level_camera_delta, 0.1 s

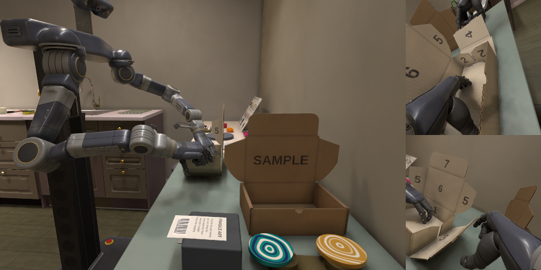R -14 271 757, 33 84 43, 89 -42 15, 49, tips 15 3 124, 15 91 125, 6 44 74, -10 40 66, -21 39 60. L -7 348 1014, 1 100 -1, -47 1 88, 96, tips 15 20 118, 21 -111 120, 4 -116 119, -12 -116 116, -28 -113 96. Base. Camera 357, 0 21 98, 100 1 0

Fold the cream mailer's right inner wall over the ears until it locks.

R502505516500499500500t499500500i500500500m500500500r500500500l500500500 L499510501500500501500t500491503i500502501m499503502r500500500 B500500500
